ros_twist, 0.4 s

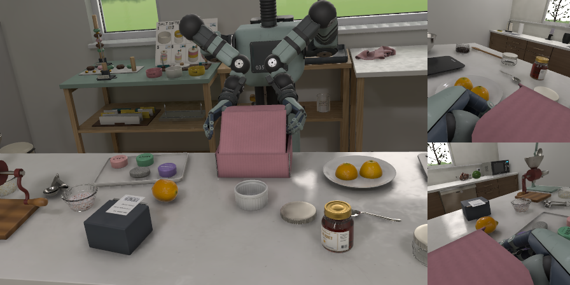R 614 -107 113, 72 39 -57, 48 -88 0, 81, tips 13 -18 100, 18 86 105, 4 87 105, -11 87 102. L 610 87 113, 74 -38 -56, -44 -90 2, 3, tips 13 -29 105, 18 -45 106, 4 -43 105, -10 -45 102. Base. Camera 1956 163 655, -90 -21 -39, -18 98 -10

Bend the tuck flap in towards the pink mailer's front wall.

right_twist: {linear: {x: -0.083, y: -0.040, z: 0.011}, angular: {x: 0.00, y: 0.00, z: 0.00}}
right_gripper: {position: 0.081}
right_thumb: {thumb_x: 0.000, thumb_y: 0.021, thumb_z: 0.010}
right_index: {index_x: 0.000, index_y: 0.000, index_z: 0.000}
right_middle: {middle_x: 0.000, middle_y: 0.000, middle_z: 0.000}
right_ring: {ring_x: 0.000, ring_y: 0.000, ring_z: 0.000}
left_twist: {linear: {x: 0.000, y: 0.000, z: 0.000}, angular: {x: 0.00, y: 0.00, z: 0.00}}
left_gripper: {position: 0.000}
left_thumb: {thumb_x: 0.000, thumb_y: 0.000, thumb_z: 0.000}
left_index: {index_x: 0.000, index_y: 0.000, index_z: 0.000}
left_middle: {middle_x: 0.000, middle_y: 0.000, middle_z: 0.000}
left_ring: {ring_x: 0.000, ring_y: 0.000, ring_z: 0.000}
cmd_vel: {linear: {x: 0.000, y: 0.000}, angular: {z: 0.000}}
